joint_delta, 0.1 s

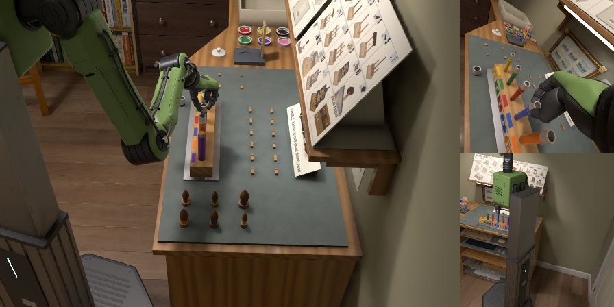R joints -11 26 113 -72 41, 421 -330 995, -2 -4 -100, 87 -50 1, 10, tips 15 34 124, 24 60 125, 4 58 125, -10 43 56. Torso joints 931. Base. Camera -717 -719 1972, 69 18 -70, 29 -96 4

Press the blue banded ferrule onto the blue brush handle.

R501504512488503490t502522491i498489496m501489495r500499501 B500500500
